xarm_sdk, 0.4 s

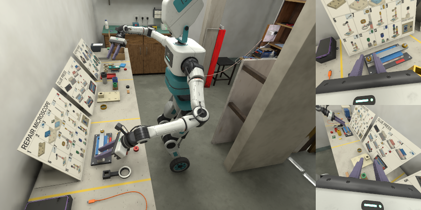R 549 -186 1113, 44 63 -64, 82 -57 0, 39. L 609 542 908, 78 -19 -60, -25 -97 -1, 35. Base. Camera 462 1074 1596, -19 -77 -60, -98 20 5
right.set_servo_cartesian([548.8, -185.7, 1112.8, 180.0, -50.3, 55.5])
right.set_gripper_position(260)
left.set_servo_cartesian([609.2, 542.0, 908.2, -179.2, -53.4, -14.9])
left.set_gripper_position(230)
base.move(0.0, 0.0, 0.0)

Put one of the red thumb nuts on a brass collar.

right.set_servo_cartesian([541.2, -205.2, 1102.4, 179.5, -45.5, 64.5])
right.set_gripper_position(280)
left.set_servo_cartesian([609.3, 539.3, 927.5, -179.2, -53.4, -15.6])
